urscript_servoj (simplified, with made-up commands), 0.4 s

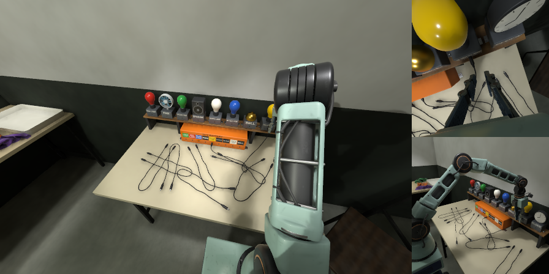R joints -7 42 -29 75 24 58 -18, 656 -114 1012, 17 -2 -99, -12 -99 0, 26. Torso joints 372. Base. Camera 1 151 1513, 72 14 -68, 19 -98 0
servoj([-0.1182, 0.7414, -0.5023, 1.3104, 0.4137, 1.0122, -0.3191])
rq_move(207)
set_torso([0.372])
set_base([0.000, 0.000, 0.0000])

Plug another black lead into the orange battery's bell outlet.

servoj([-0.1878, 0.6231, -0.5788, 1.7062, 0.4522, 0.7680, -0.2440])
